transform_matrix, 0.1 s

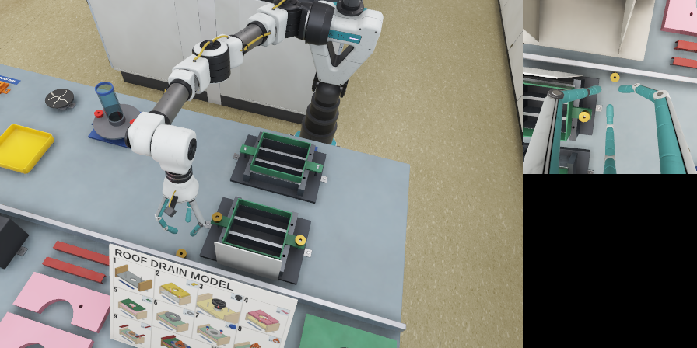R 814 -285 980, 17 1 -99, -37 -93 -7, 39, tips 0 -26 200, 23 13 200, -23 13 200. Base. Camera 1179 -15 1861, -55 -11 -83, -27 96 5
matrix: 0.913 -0.371 0.170 0.814 -0.377 -0.926 0.007 -0.285 0.155 -0.070 -0.985 0.980; gripper: 0.039; thumb: 0.000 -0.026 0.200; index: 0.023 0.013 0.200; middle: -0.023 0.013 0.200
base: 0.000 0.000 0.000

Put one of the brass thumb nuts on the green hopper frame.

matrix: 0.853 -0.487 0.190 0.838 -0.495 -0.869 -0.004 -0.298 0.167 -0.090 -0.982 0.940; gripper: 0.040; middle: -0.023 0.013 0.199
